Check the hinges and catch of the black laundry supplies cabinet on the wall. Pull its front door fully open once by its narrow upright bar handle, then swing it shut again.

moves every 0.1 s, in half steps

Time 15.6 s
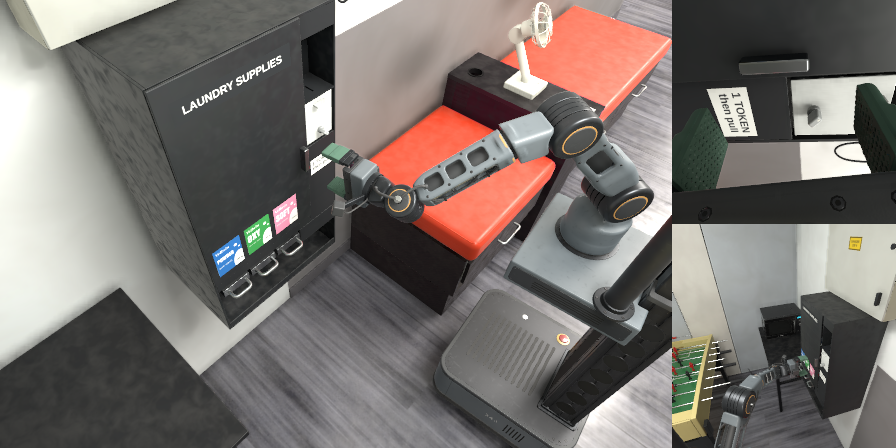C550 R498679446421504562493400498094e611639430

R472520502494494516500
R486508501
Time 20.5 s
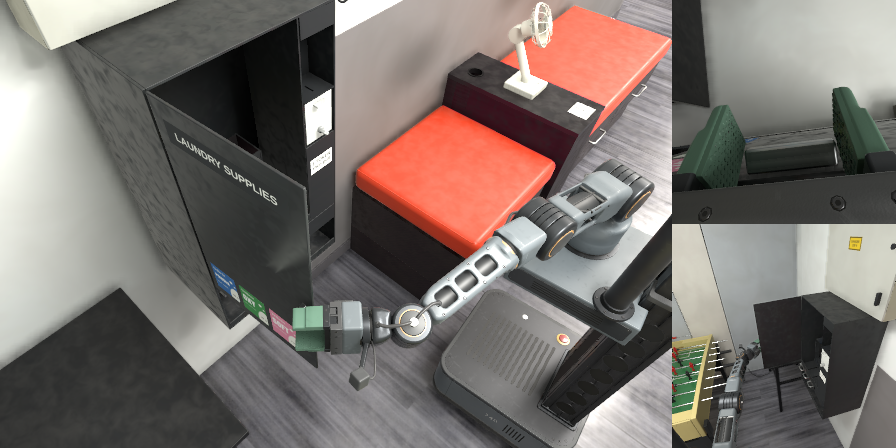C550 R485681346400500495500400500066e604675397

R498504477502486501500
R514504480502482501500
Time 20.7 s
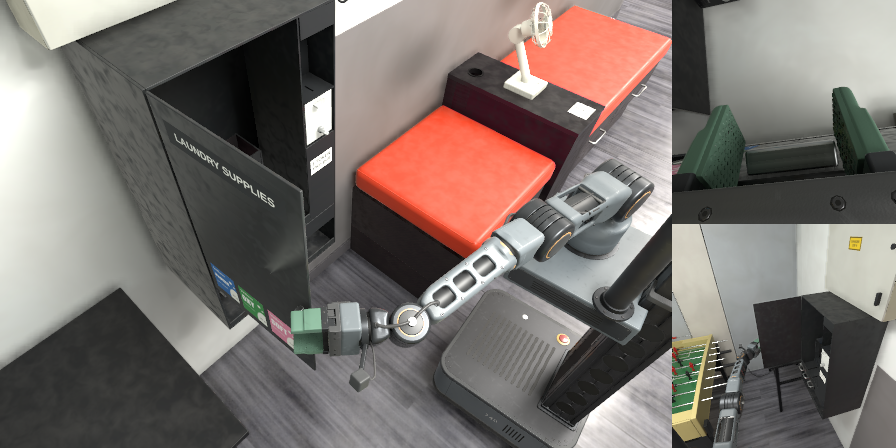C550 R485681345400499490501400500066e603677398

R534504482501480498500
R550500487501482498500
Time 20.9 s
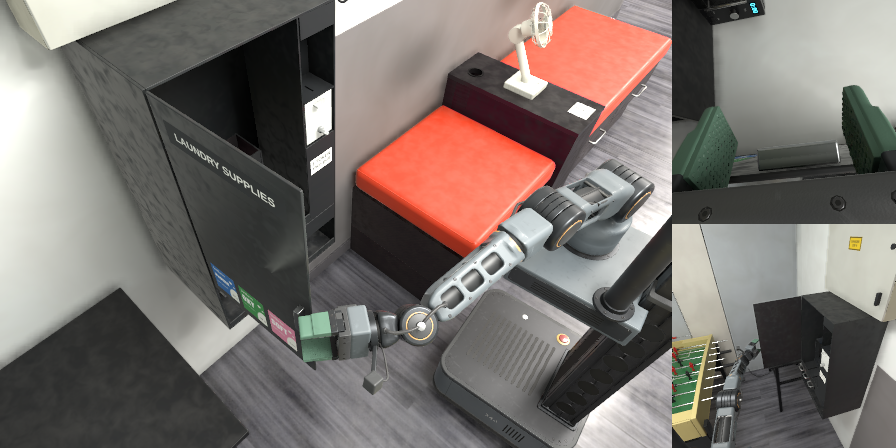C550 R490682341402500483500400500083e605668399

R552496510500482500500
R545500525500482500500
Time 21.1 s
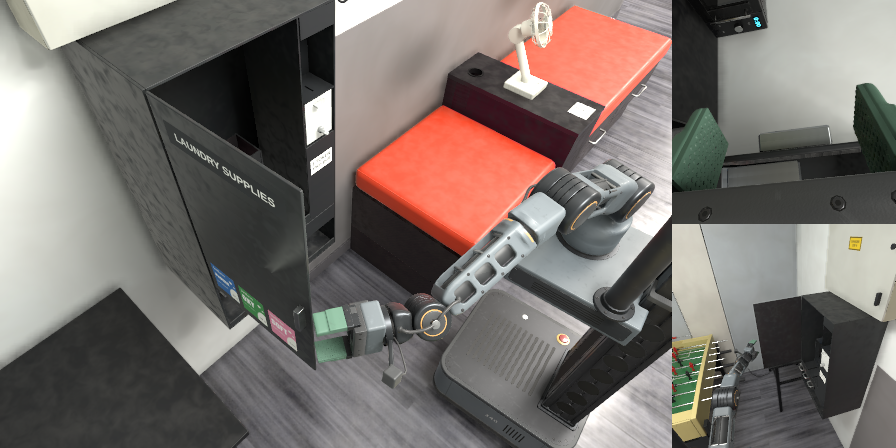C550 R496682343403500476500400500094e609658401

R524500531499486502500
R501500533500492503500
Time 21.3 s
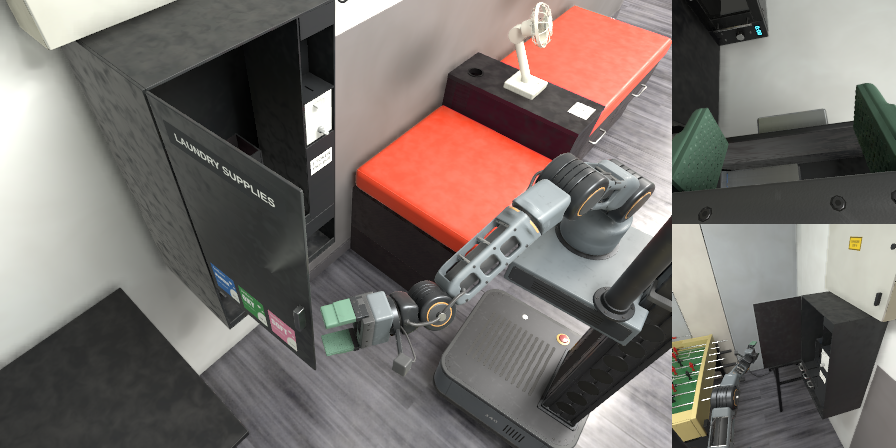C550 R498682346404499471501400500094e611653404

R477502515500496506500
R465502491499496510500
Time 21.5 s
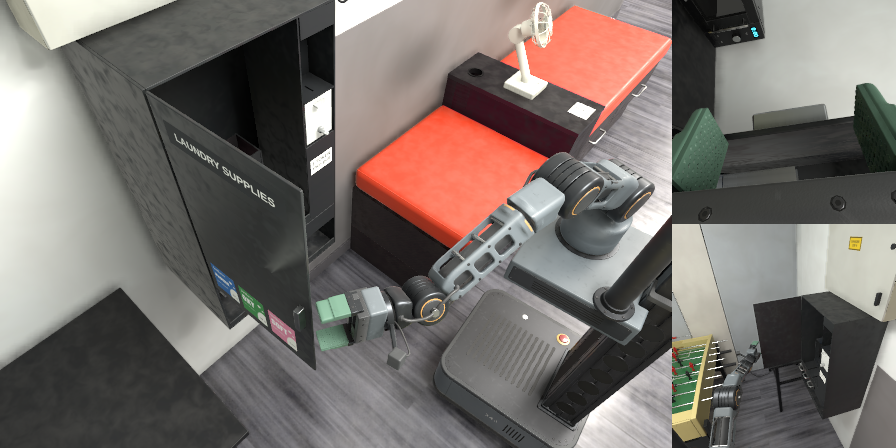C550 R495682347405496470504400500094e609653405

R468504473501496511500
R472502468500496513500
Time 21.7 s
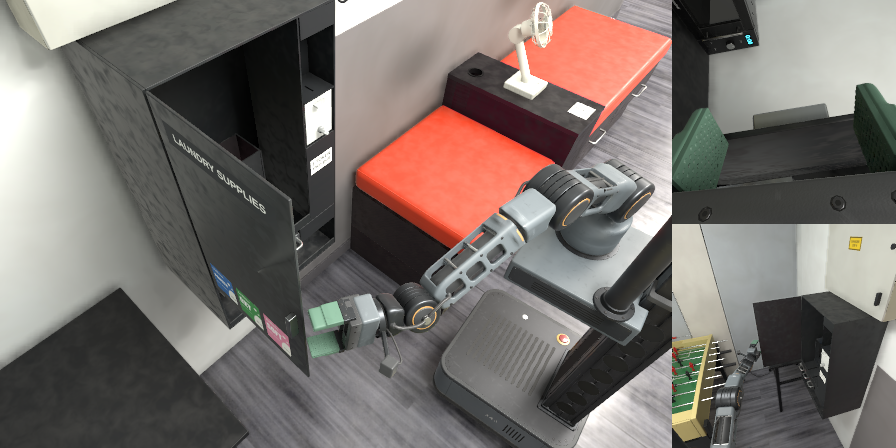C550 R491682343405492468508400500094e607659404

R476500472500496513500
R479500475500494513500
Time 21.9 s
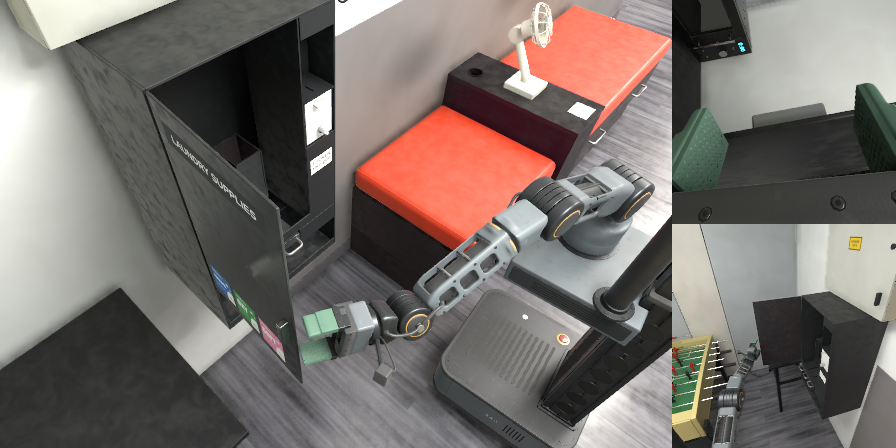C550 R489682340406488467513401500094e604665402

R481500479499494510500
R483502483501494508500
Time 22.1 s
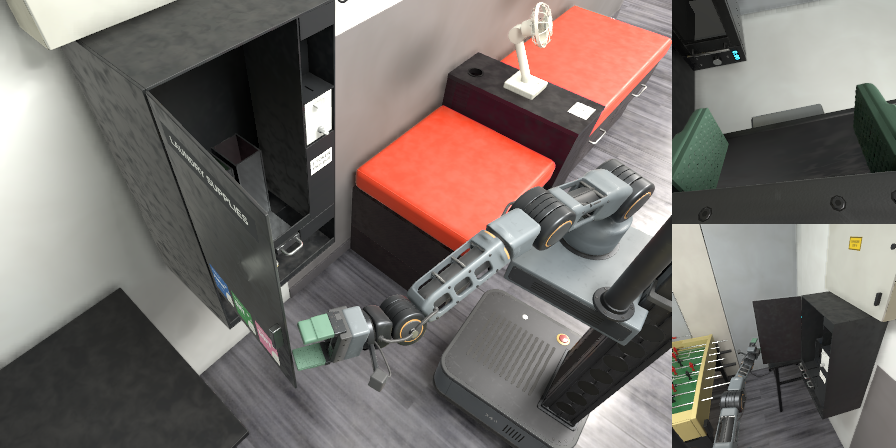C550 R487682338408484465516401501094e603671401

R489500488499494507500
R491500492499494504500
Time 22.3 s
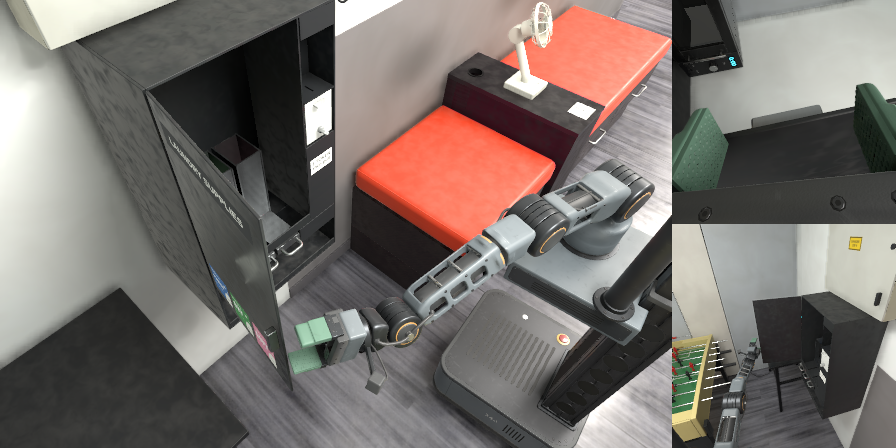C550 R485682337409482463519402502094e601676401

R494500495500496503500
R497500497500498503500
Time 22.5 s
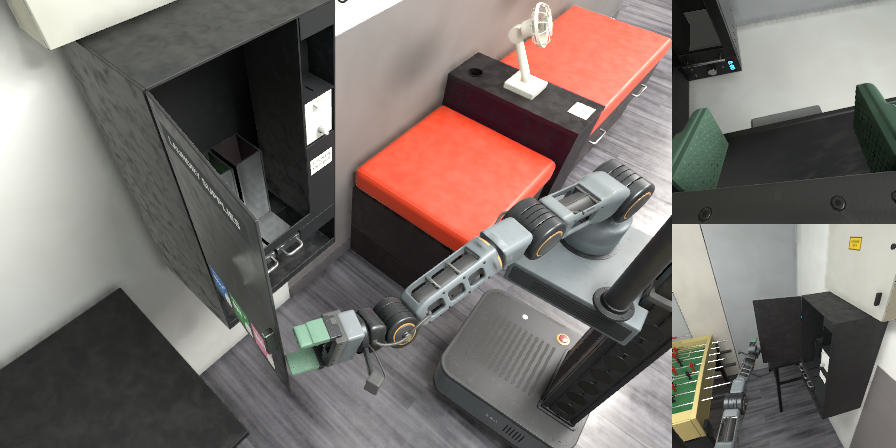C550 R485682336410481461520402502094e601679401

hold
hold
hold
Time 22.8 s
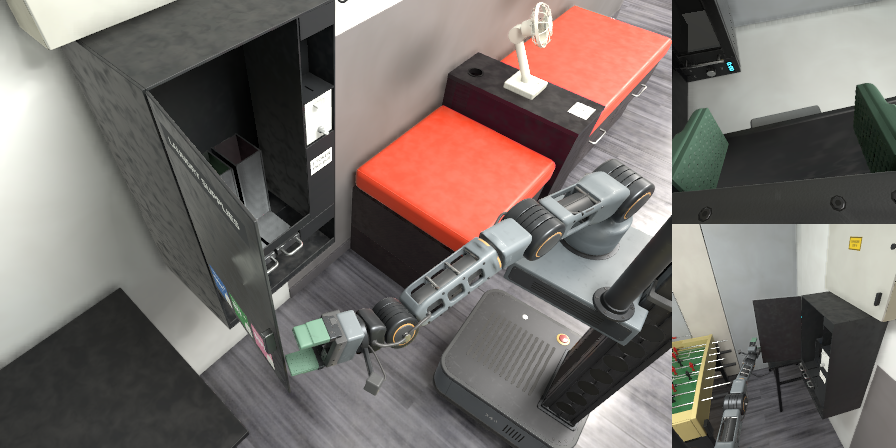C550 R485682336410481461520402502094e601679401

R506500490500498500500
R511500481
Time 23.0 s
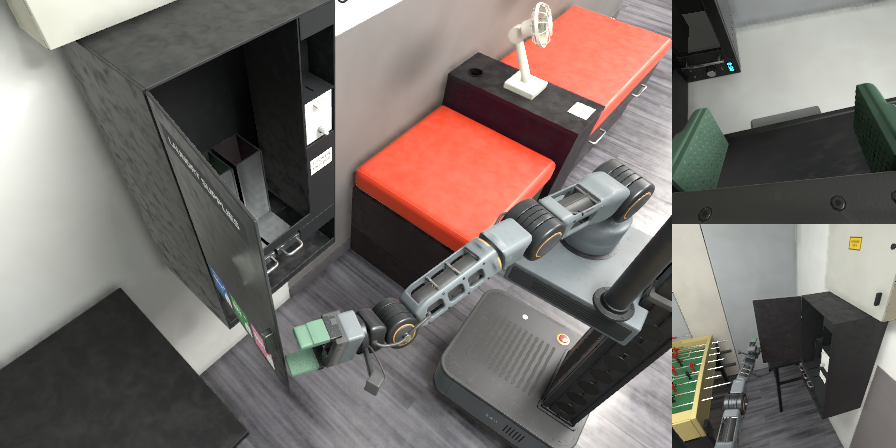C550 R485682335410481461520402502094e601679400

R501500483500496500500
R488500492500494500500
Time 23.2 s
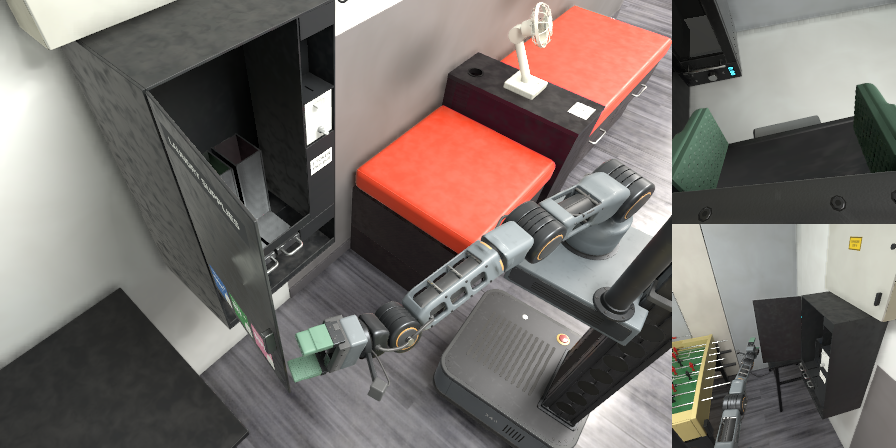C550 R486682333411481460520402502094e601681399

R482502511500498500500
R483500523
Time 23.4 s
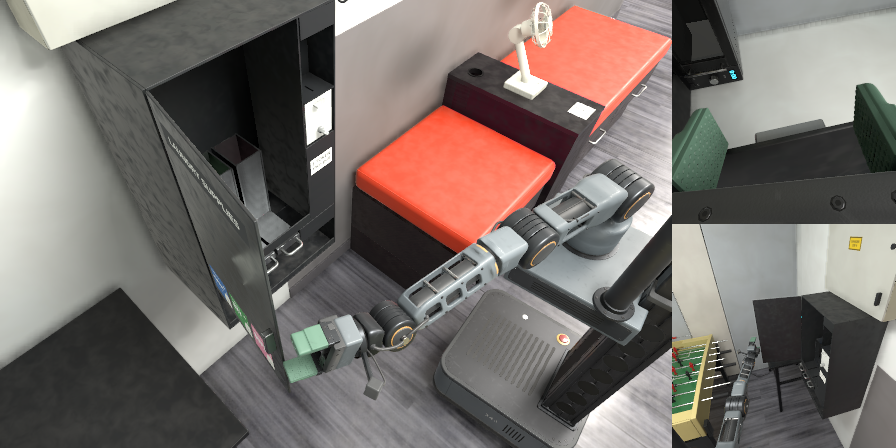C550 R484683334411481459520402502094e600686400

R489498517
R489498517
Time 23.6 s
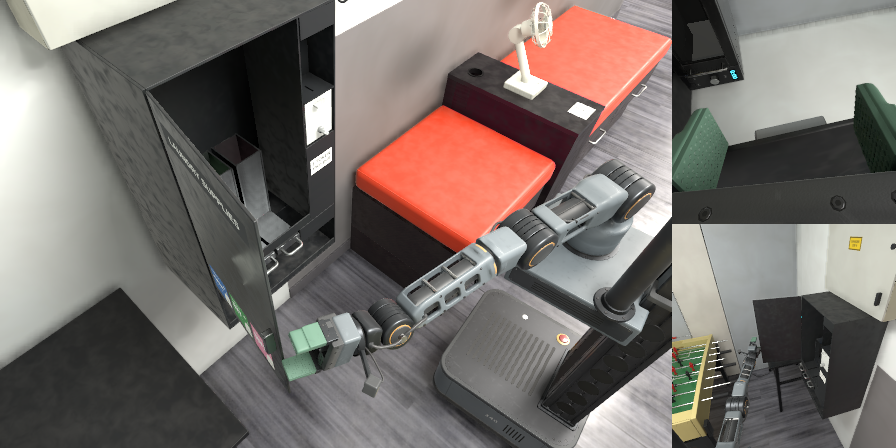C550 R483683334411481458519402503094e599687400

R493498518503506500500
R499496523504512498500
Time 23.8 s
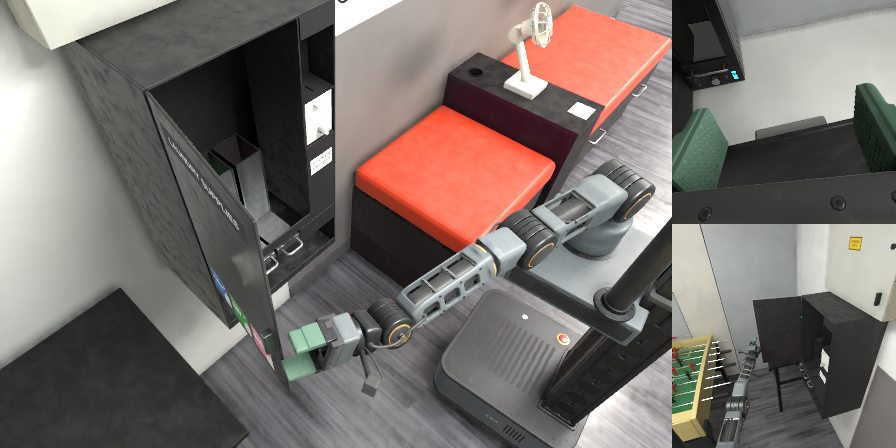C550 R483683334411482458519402503094e599686400

R504496529504520495500
R507496535505528494500
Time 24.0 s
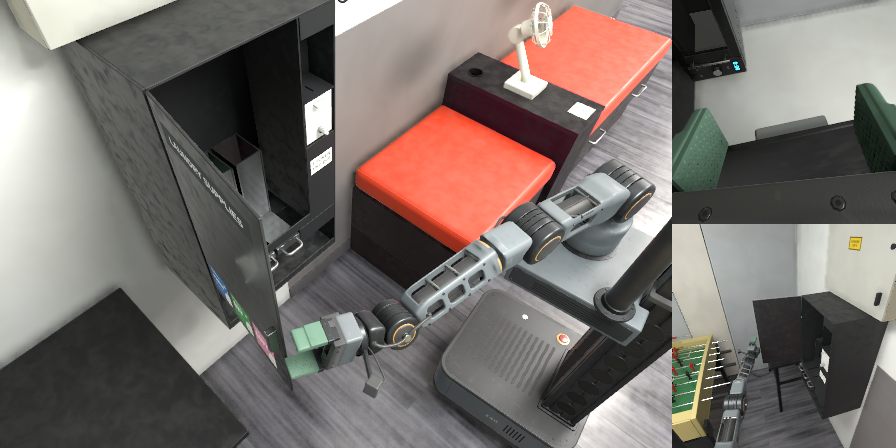C550 R485683335408485463516401501094e601680400

R509496542506532492500
R509496545505532491500
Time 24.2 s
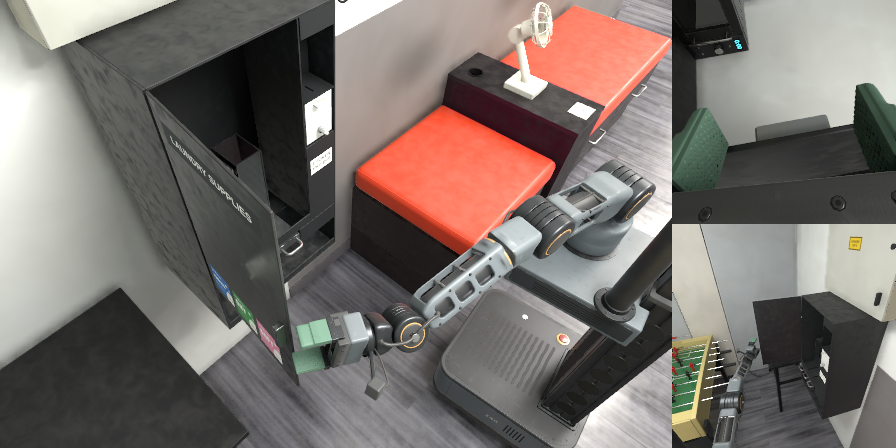C550 R487682338404489473512401498094e603674399

R507496548505532491500
R507498548506534490500
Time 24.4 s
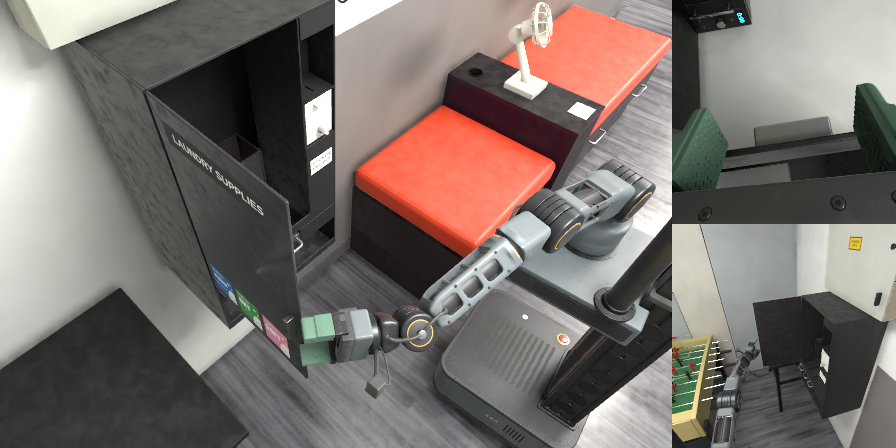C550 R489682342401493484507400497094e605669398

R508498546503532490500
R512498547501532493500
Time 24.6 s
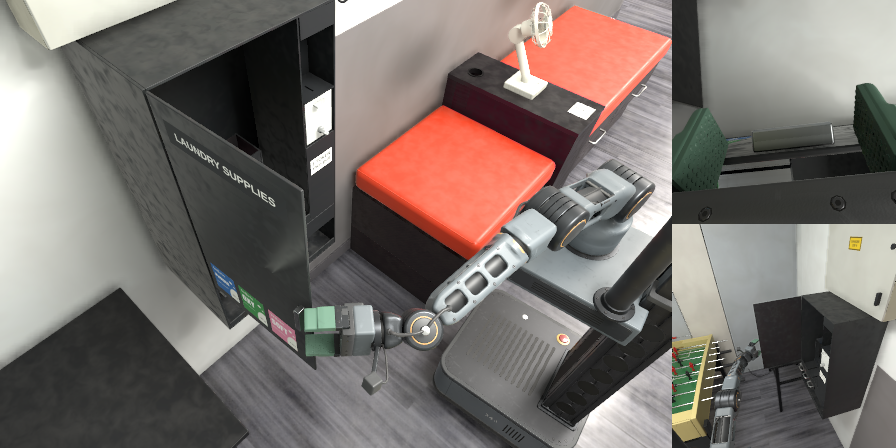C550 R490682346400498496502400496094e607667398

R519498545498530496500
R522498542496530499500
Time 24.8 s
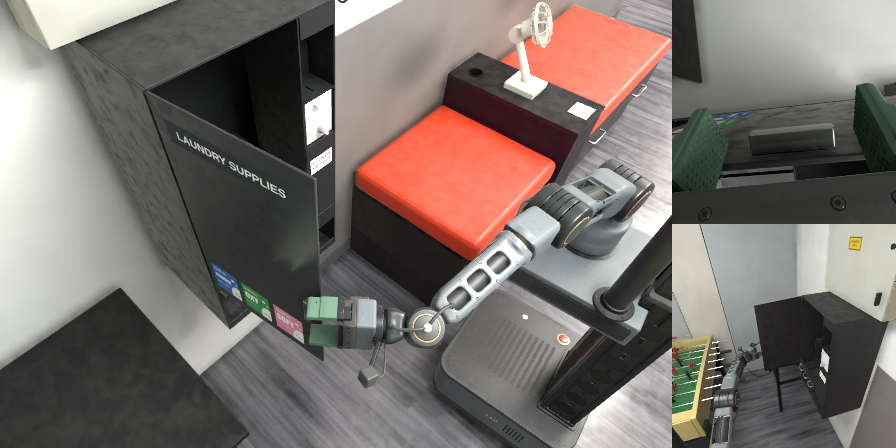C550 R492682352400500508499400496094e608665398

R523498535496526502500
R522498527496520502500
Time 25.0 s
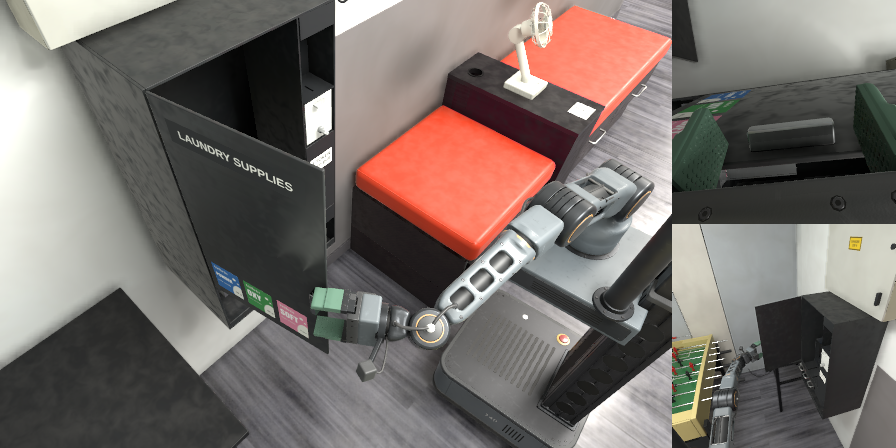C550 R494682356402500518500400498094e608664398

R514498520496516502500
R507500514499512502500
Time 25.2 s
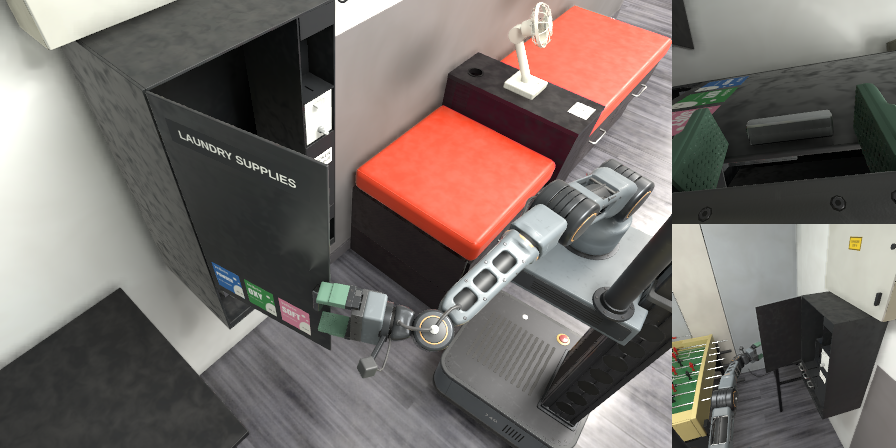C550 R496682358403500524500400500094e609663397

R496502502
R488500495501502498460
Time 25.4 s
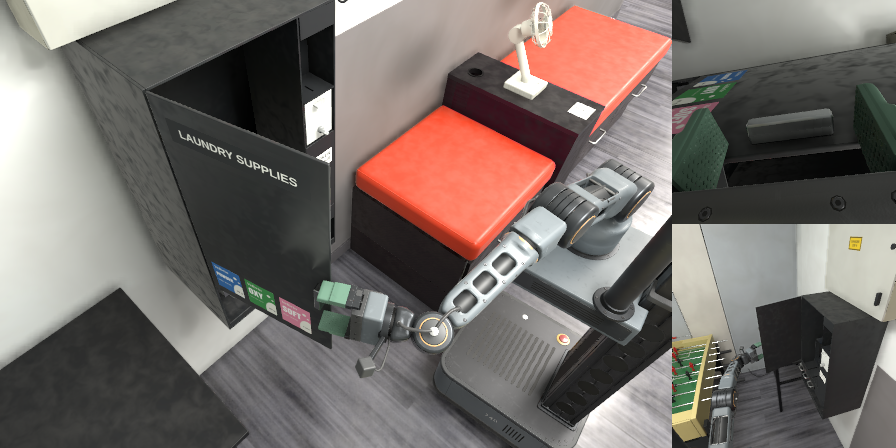C550 R496682358404500526500400500094e609665397

R480500502500500500460
R478500513500500500460
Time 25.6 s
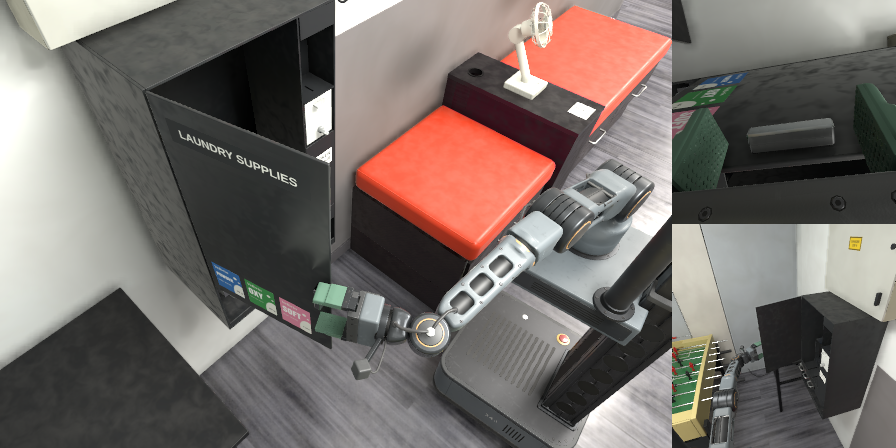C550 R494682358404500527500400500094e608668396

R484498513
R496500505500500500460
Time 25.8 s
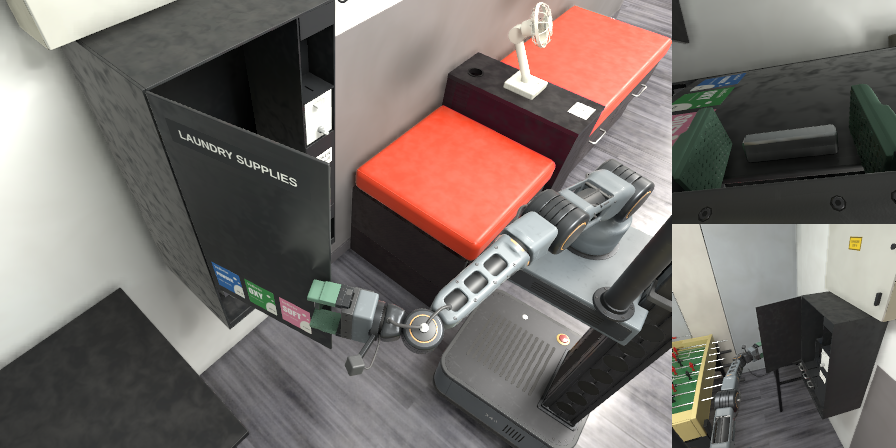C550 R492682360404500527500400500083e607669397

R501500498500500500460
R500498500500500500460
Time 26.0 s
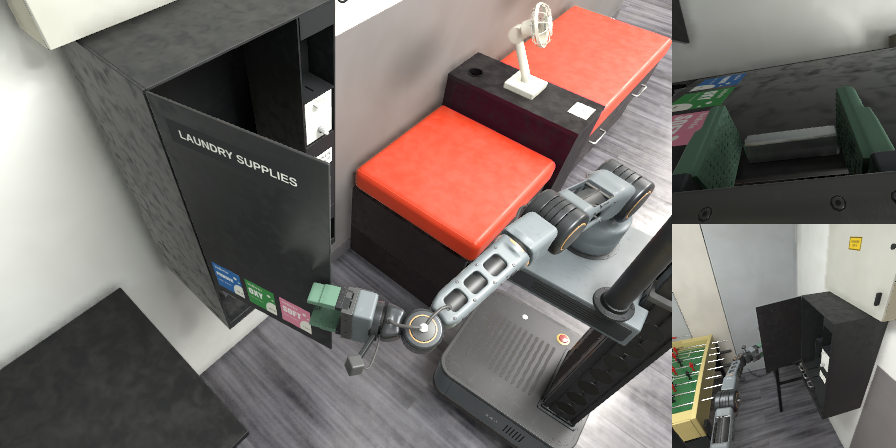C550 R492681359404500527500400500066e607669397

R500504500500500500460
R500504500500500500490
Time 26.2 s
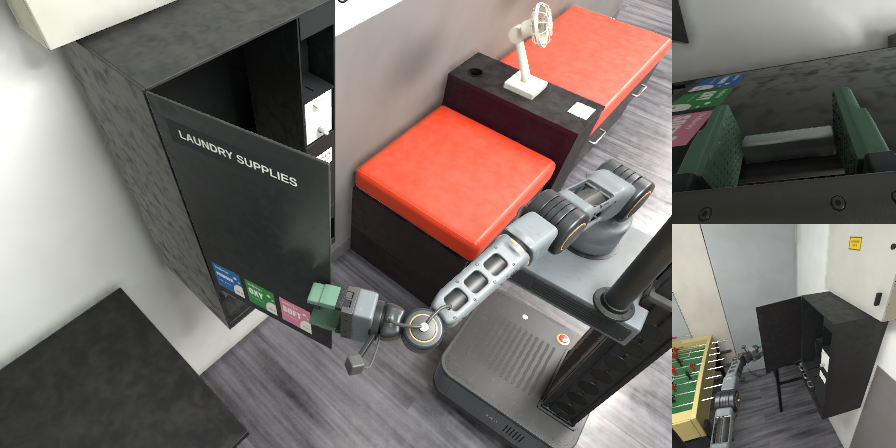C550 R492681359404500527500400500066e607669397

R500504500500500500490
R500504500500500500490
hold
R502504501
